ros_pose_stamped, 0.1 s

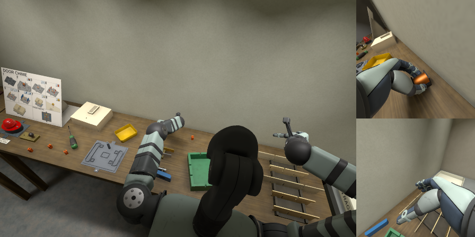R 475 -269 404, 69 26 -68, 35 -93 -1, 81, tips 13 -10 103, 18 89 104, 3 90 105, -11 90 102. L 680 324 32, 47 -4 -88, -8 -100 1, 24, tips 13 -20 104, 20 -55 105, 5 -57 105, -8 -34 55. Base. Camera -99 58 972, 67 15 -72, 26 -96 5
right_pose: {position: {x: 0.4753, y: -0.2686, z: 0.4043}, orientation: {x: -0.901, y: -0.164, z: -0.394, w: 0.075}}
right_gripper: {position: 0.0806}
right_thumb: {thumb_x: 0.0125, thumb_y: -0.0104, thumb_z: 0.1033}
right_index: {index_x: 0.0178, index_y: 0.0890, index_z: 0.1043}
right_middle: {middle_x: 0.0033, middle_y: 0.0896, middle_z: 0.1053}
right_ring: {ring_x: -0.0106, ring_y: 0.0899, ring_z: 0.1022}
left_pose: {position: {x: 0.6800, y: 0.3243, z: 0.0316}, orientation: {x: 0.969, y: -0.039, z: 0.243, w: 0.013}}
left_gripper: {position: 0.0239}
left_thumb: {thumb_x: 0.0128, thumb_y: -0.0195, thumb_z: 0.1045}
left_index: {index_x: 0.0199, index_y: -0.0551, index_z: 0.1054}
left_middle: {middle_x: 0.0051, middle_y: -0.0569, middle_z: 0.1054}
left_ring: {ring_x: -0.0085, ring_y: -0.0338, ring_z: 0.0555}
base: {forward: 0.0000, left: 0.0000, turn_left: 0.000}

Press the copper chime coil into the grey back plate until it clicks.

right_pose: {position: {x: 0.4753, y: -0.2685, z: 0.4044}, orientation: {x: -0.901, y: -0.164, z: -0.394, w: 0.076}}
left_pose: {position: {x: 0.6806, y: 0.3240, z: 0.0396}, orientation: {x: 0.969, y: -0.039, z: 0.243, w: 0.013}}
left_gripper: {position: 0.0053}
left_thumb: {thumb_x: 0.0148, thumb_y: -0.0435, thumb_z: 0.0975}
left_index: {index_x: 0.0189, index_y: -0.0472, index_z: 0.1024}
left_middle: {middle_x: 0.0051, middle_y: -0.0450, middle_z: 0.1014}
left_ring: {ring_x: -0.0085, ring_y: -0.0338, ring_z: 0.0525}
base: {forward: -0.0001, left: 0.0002, turn_left: 0.000}
